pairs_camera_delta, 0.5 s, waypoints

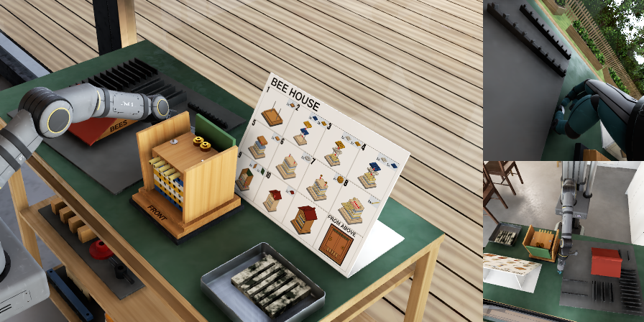R -128 -10 1883, 2 82 57, 85 -31 43, 6, tips 15 25 90, 15 51 91, 6 37 59. Base. Camera 1131, 1 -80 -60

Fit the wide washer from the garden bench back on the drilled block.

position x=+0 y=-6 z=-5 rotation rx=+0.0 ry=+0.0 rz=+0.0 grip=-6 thumb thumb_x=+0 thumb_y=+5 thumb_z=-2 index index_x=+1 index_y=-5 index_z=-2 middle middle_x=+0 middle_y=+0 middle_z=-5 | base forward=+0 left=+0 turn_left=+0.0
